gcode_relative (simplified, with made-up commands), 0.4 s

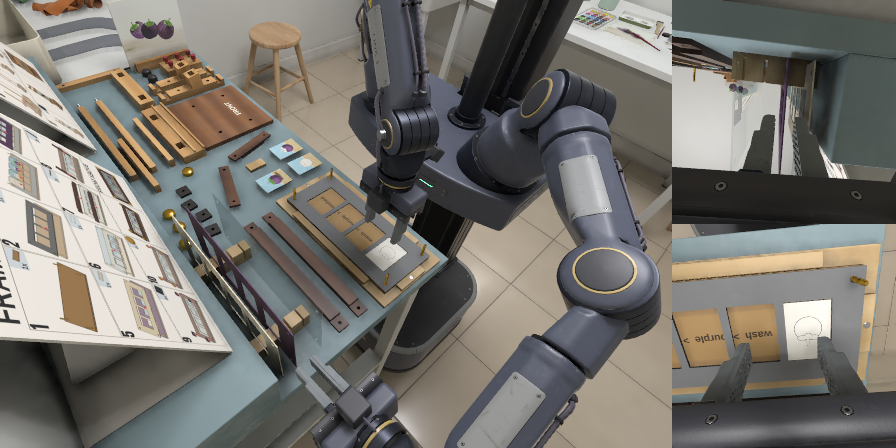R 335 85 77, 0 0 -100, 0 100 0, 58. L 612 203 72, -1 -97 -26, 100 0 -3, 16. Base. Camera 742 344 634, -47 -44 -77, -74 67 7

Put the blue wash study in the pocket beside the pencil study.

T1 G91 G1 X-13.5 Y-89.7 Z1.0 A0.0 B0.0 C-0.5 S61.1
T2 G91 G1 X0.0 Y-0.3 Z0.1
